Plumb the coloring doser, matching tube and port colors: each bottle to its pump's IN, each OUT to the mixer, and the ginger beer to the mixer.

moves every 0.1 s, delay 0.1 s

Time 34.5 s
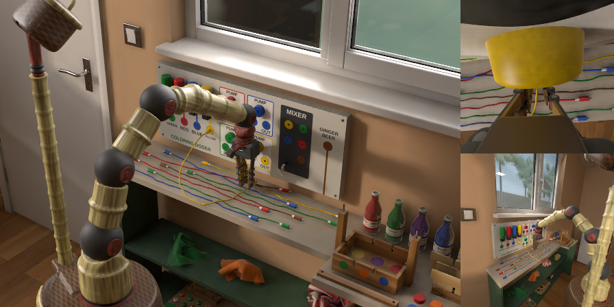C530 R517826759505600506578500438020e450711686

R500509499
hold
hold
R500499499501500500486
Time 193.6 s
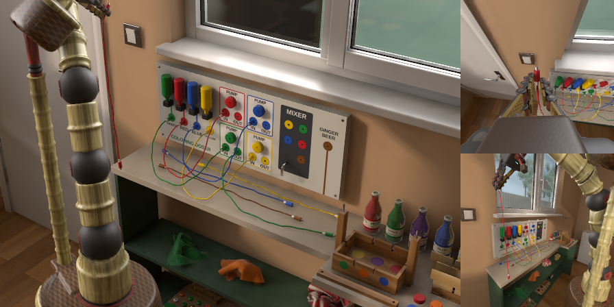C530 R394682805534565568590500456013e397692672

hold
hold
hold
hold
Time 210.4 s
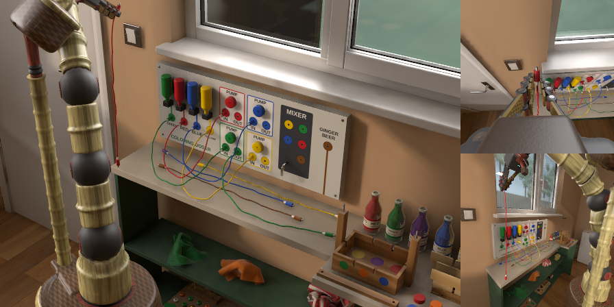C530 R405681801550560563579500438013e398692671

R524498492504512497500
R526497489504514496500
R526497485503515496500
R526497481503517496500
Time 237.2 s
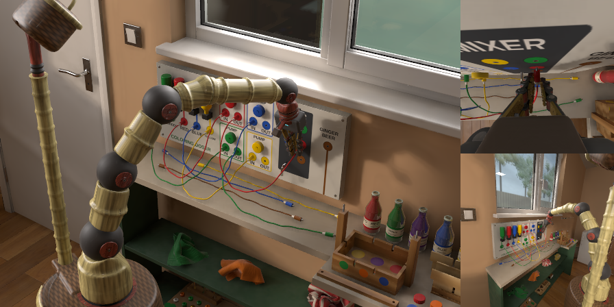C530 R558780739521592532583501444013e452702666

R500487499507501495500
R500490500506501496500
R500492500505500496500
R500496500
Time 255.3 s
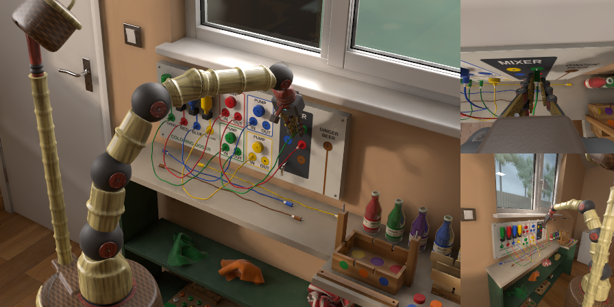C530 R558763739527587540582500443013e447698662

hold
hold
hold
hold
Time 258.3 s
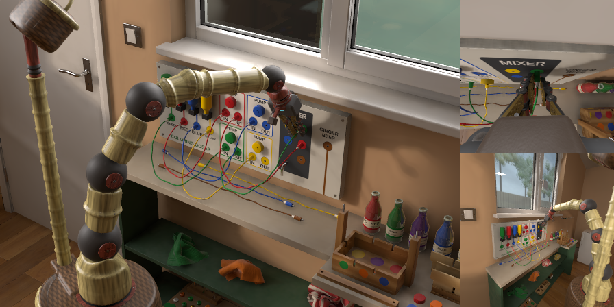C530 R559763740537585538583489446012e444698662

R500499501
R500499501
hold
hold
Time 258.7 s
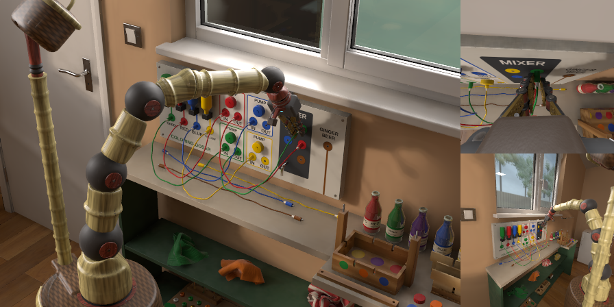C530 R559763740537584539583489445012e443697661

R501499501502500498500
hold
R502500503503500500500
R504500505503500501500
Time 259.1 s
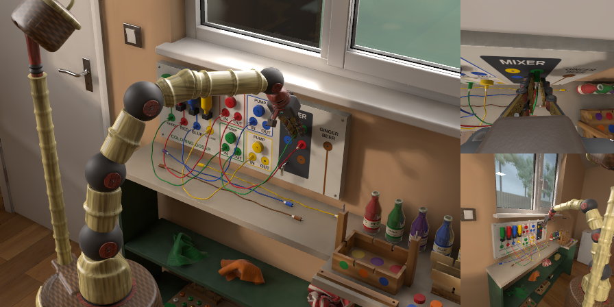C530 R559763740537584540583489445012e443697661

R507500509504500502500
R509500512505500503500
R509500512506501504500
R509500511505501503500
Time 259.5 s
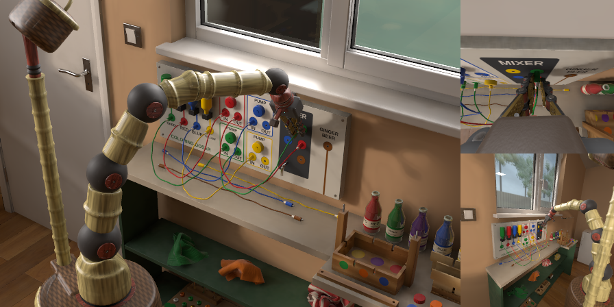C530 R559763740531584544584497445012e447699662

R506500507504501502500
R503500503
R501500501
R501500500
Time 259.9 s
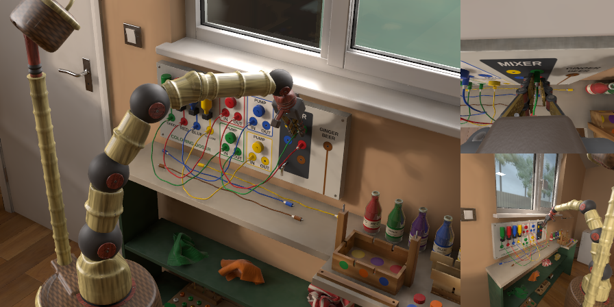C530 R559763740529584546584501445012e446698661

hold
R501500501500500499500
hold
hold
R501500500500501499510
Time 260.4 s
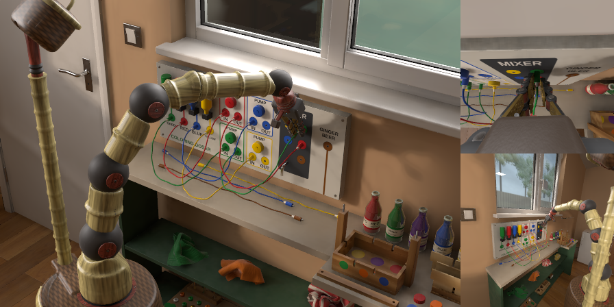C530 R559763740529584546584501445012e446698661

R501500500500501499507
hold
R501500500501500500500
hold
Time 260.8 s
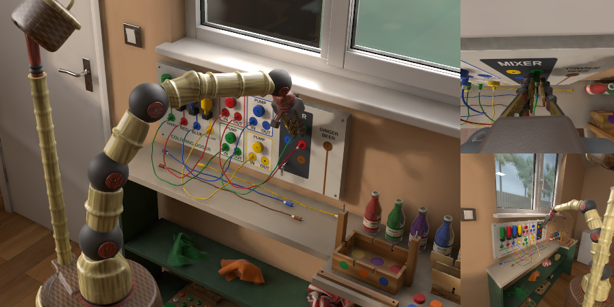C530 R559763741530584546584500445015e446698661

R500499499
R497497497
R493492491
R490487484500502501500
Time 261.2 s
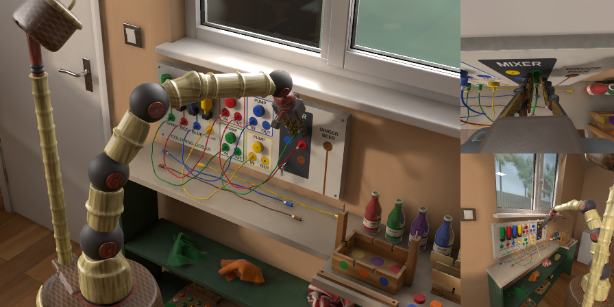C530 R559763740530583546584501445019e444697659

R490490477499506504500
R494500474498510508500
R500511479497513511500
R505518485497514512500
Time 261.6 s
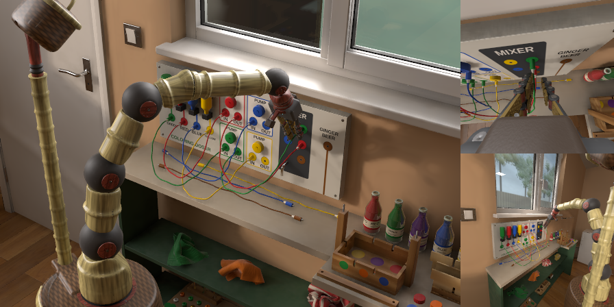C530 R556762730527587540575507434019e443696657

R506522489497514512500
R507524488496514512500
R508529486496515512500
R508525489497515512500
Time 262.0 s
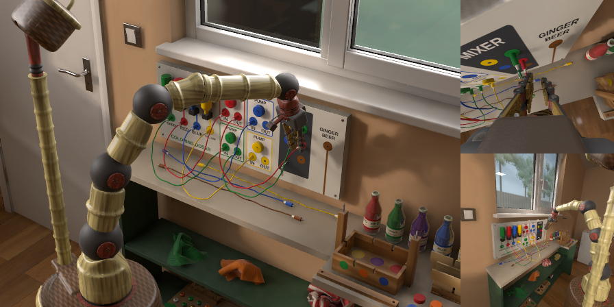C530 R559773726519593531557516420019e451700660

R506520489497515511500
R506520489497514511500
R506521490497514511500
R506522490497515512500
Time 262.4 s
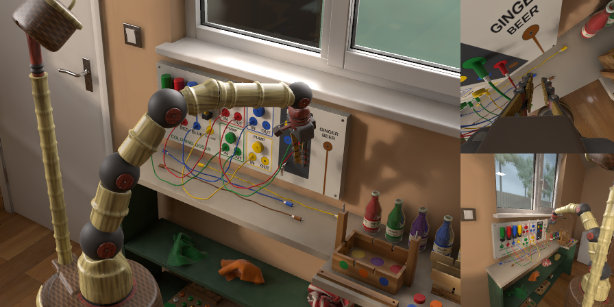C530 R562783721509597524535520409019e460705663

R506522491498515512500
R505522492498514511500
R503522495499514511500
R501521498500514511500
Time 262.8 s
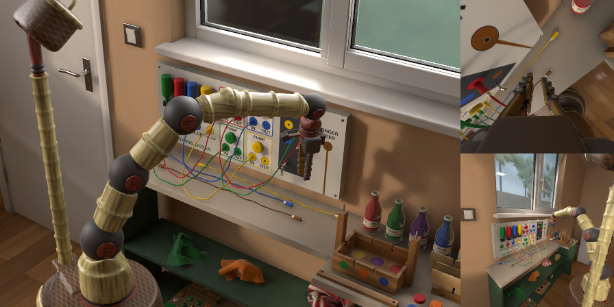C530 R565793719497598521511521403019e470711666

R500522500501514511500
R499521501502515511500
R497521503503515511500
R496520505503514511500
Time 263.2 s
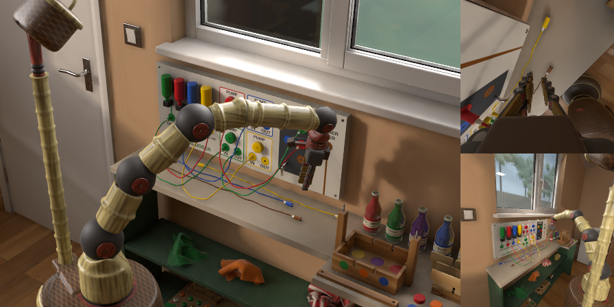C530 R565803719485596525485523404019e477718666

R494520508504514511500
R493520510505515510500
R493520511505515510500
R493519512506515509500
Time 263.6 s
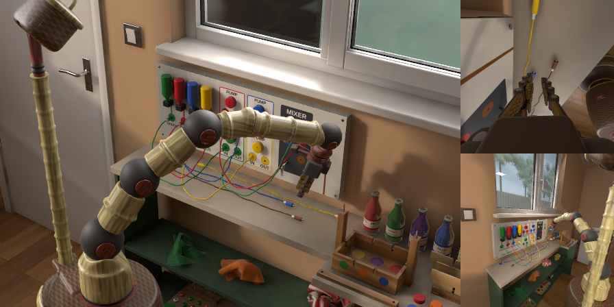C530 R562812724477591535461524411019e482722666

R493518512506514509500
R493516510505512508500
R494512508504509506500
R495507505503507504500
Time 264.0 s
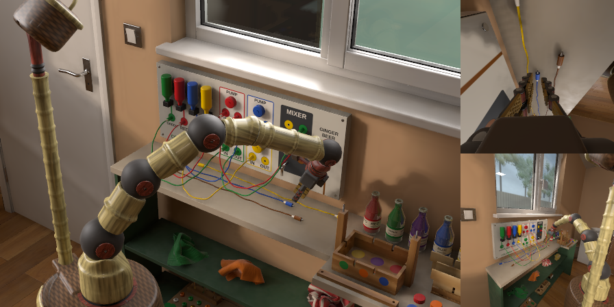C530 R560820728473585546443524422019e484725666

R497502502
hold
R499499500500500500500
hold
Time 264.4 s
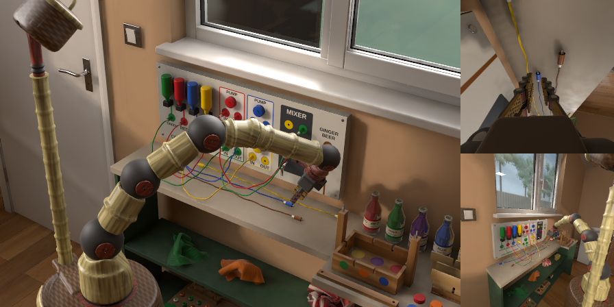C530 R559821729474584548440524424019e484725666

R498499501
R491500506
R484503512
R478505517
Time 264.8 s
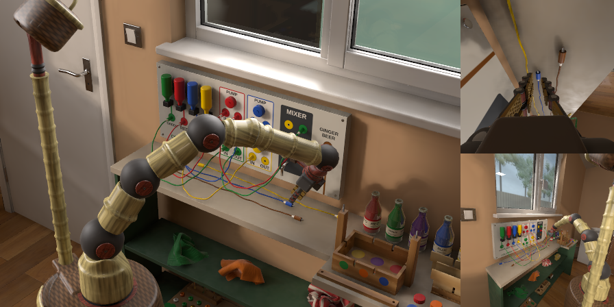C530 R556822731474584548440524424019e482723667

R476506519
R480508516
R486510512
R492511509
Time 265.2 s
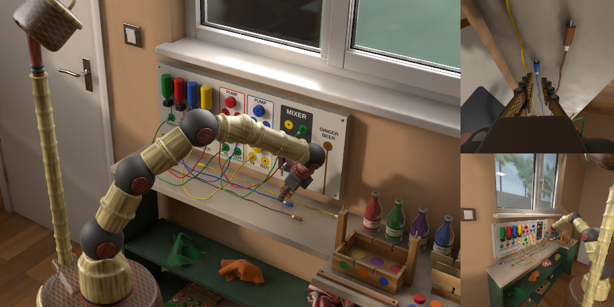C530 R548826738474584547440524424019e478722670

R495510507
R497506503
hold
hold
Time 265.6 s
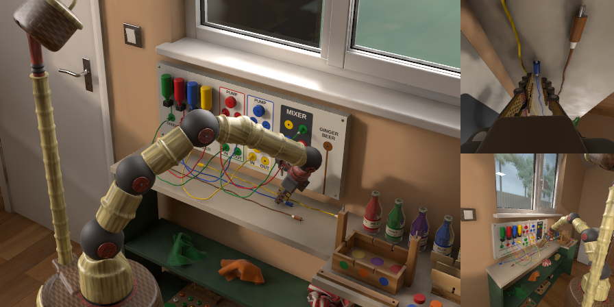C530 R547829741474584547440524424019e479723671

R500498499500500500490
hold
hold
hold
